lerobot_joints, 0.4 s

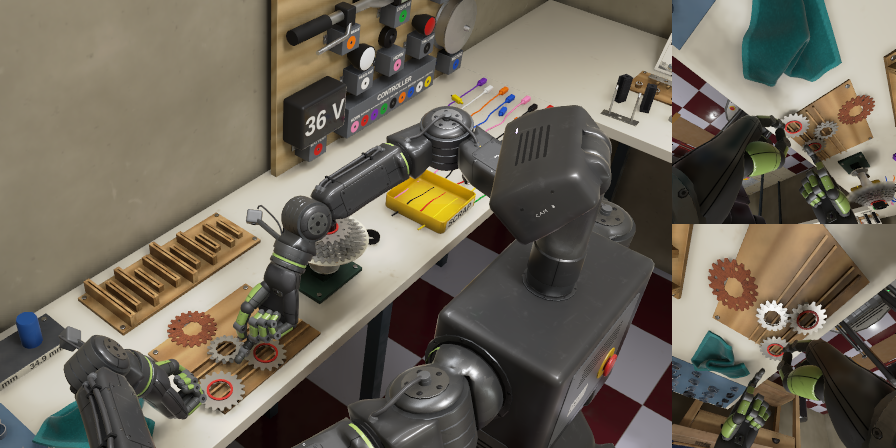R joints 92 15 -102 94 113 -40 159, 428 166 115, -3 98 -20, -13 -20 -97, 0, tips 33 78 95, 28 110 122, 5 41 64, -10 37 59, -22 37 54. L joints 71 72 -76 98 124 -76 111, 426 241 114, -3 -98 -20, 11 -20 97, 0, tips 32 -78 94, 29 -110 121, 5 -40 64, -10 -37 59, -22 -38 55. Torso joints 371. Base. Camera -211 768 1067, 47 -62 -63, -77 -64 5
{"right_j1.pos": 92.4, "right_j2.pos": 15.0, "right_j3.pos": -102.2, "right_j4.pos": 93.6, "right_j5.pos": 112.8, "right_j6.pos": -39.9, "right_j7.pos": 159.5, "right_grip.pos": 0, "right_thumb_x.pos": 33.0, "right_thumb_y.pos": 78.1, "right_thumb_z.pos": 94.5, "right_index_x.pos": 28.5, "right_index_y.pos": 110.3, "right_index_z.pos": 121.7, "right_middle_x.pos": 5.2, "right_middle_y.pos": 40.5, "right_middle_z.pos": 64.0, "right_ring_x.pos": -9.9, "right_ring_y.pos": 37.2, "right_ring_z.pos": 59.1, "right_little_x.pos": -22.0, "right_little_y.pos": 37.5, "right_little_z.pos": 54.2, "left_j1.pos": 71.1, "left_j2.pos": 71.9, "left_j3.pos": -75.6, "left_j4.pos": 97.6, "left_j5.pos": 124.5, "left_j6.pos": -76.3, "left_j7.pos": 111.4, "left_grip.pos": 0, "left_thumb_x.pos": 32.4, "left_thumb_y.pos": -77.8, "left_thumb_z.pos": 94.2, "left_index_x.pos": 28.9, "left_index_y.pos": -110.1, "left_index_z.pos": 121.3, "left_middle_x.pos": 5.3, "left_middle_y.pos": -40.2, "left_middle_z.pos": 63.7, "left_ring_x.pos": -9.7, "left_ring_y.pos": -37.4, "left_ring_z.pos": 58.8, "left_little_x.pos": -22.1, "left_little_y.pos": -37.5, "left_little_z.pos": 54.8, "t1.pos": 370.9, "forward.pos": 0.0, "left.pos": 0.0, "turn_left.pos": 0.0}

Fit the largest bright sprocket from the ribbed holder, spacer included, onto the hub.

{"right_j1.pos": 90.5, "right_j2.pos": 14.7, "right_j3.pos": -103.6, "right_j4.pos": 93.1, "right_j5.pos": 111.3, "right_j6.pos": -38.3, "right_j7.pos": 159.0, "right_grip.pos": 0, "right_thumb_x.pos": 32.8, "right_thumb_y.pos": 78.2, "right_thumb_z.pos": 94.1, "right_index_x.pos": 28.4, "right_index_y.pos": 110.3, "right_index_z.pos": 121.7, "right_middle_x.pos": 5.2, "right_middle_y.pos": 39.7, "right_middle_z.pos": 63.9, "right_ring_x.pos": -10.0, "right_ring_y.pos": 37.4, "right_ring_z.pos": 59.7, "right_little_x.pos": -21.8, "right_little_y.pos": 37.5, "right_little_z.pos": 54.1, "left_j1.pos": 68.9, "left_j2.pos": 71.4, "left_j3.pos": -76.3, "left_j4.pos": 97.1, "left_j5.pos": 123.5, "left_j6.pos": -74.2, "left_j7.pos": 109.6, "left_grip.pos": 0, "left_thumb_x.pos": 32.3, "left_thumb_y.pos": -77.7, "left_thumb_z.pos": 94.2, "left_index_x.pos": 29.0, "left_index_y.pos": -109.5, "left_index_z.pos": 121.6, "left_middle_x.pos": 5.4, "left_middle_y.pos": -40.1, "left_middle_z.pos": 64.4, "left_ring_x.pos": -9.5, "left_ring_y.pos": -37.7, "left_ring_z.pos": 59.2, "left_little_x.pos": -21.6, "left_little_y.pos": -37.0, "left_little_z.pos": 55.2, "t1.pos": 370.8, "forward.pos": 0.0, "left.pos": 0.0, "turn_left.pos": 0.0}
